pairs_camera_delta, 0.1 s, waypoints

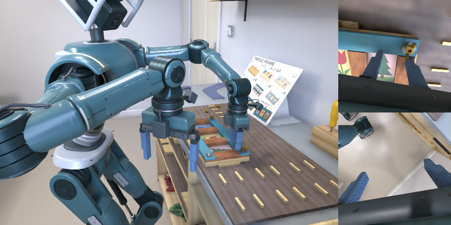R 1 110 599, 2 93 37, 89 15 -43, 110. L 241 111 928, 3 93 36, 9 36 -93, 45. Base. Camera 515, -2 -93 -36

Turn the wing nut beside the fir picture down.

R: position x=+0 y=+0 z=+0 rotation rx=-0.1 ry=-0.1 rz=+0.3 | L: position x=+3 y=-5 z=+16 rotation rx=+0.1 ry=-0.4 rz=+0.1 grip=-1 | base forward=+0 left=+0 turn_left=+0.1
